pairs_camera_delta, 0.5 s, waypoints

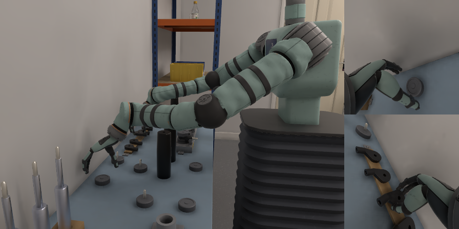R -162 84 1304, -1 97 26, -97 6 -25, 31, tips 11 16 104, 23 59 105, 3 61 105. L -232 174 891, -1 97 26, 93 -9 36, 81, tips 13 8 104, 18 -86 105, 4 -87 105. Base. Camera 451, 1 -97 -25

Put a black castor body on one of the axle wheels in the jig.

R: position x=+67 y=-64 z=-24 rotation rx=-0.1 ry=+0.0 rz=+0.0 grip=-12 thumb thumb_x=+3 thumb_y=+8 thumb_z=-1 index index_x=-5 index_y=-5 index_z=-1 middle middle_x=+1 middle_y=-4 middle_z=-1 | L: position x=+0 y=+0 z=+0 index index_x=+0 index_y=+0 index_z=+0 middle middle_x=+0 middle_y=+0 middle_z=+0
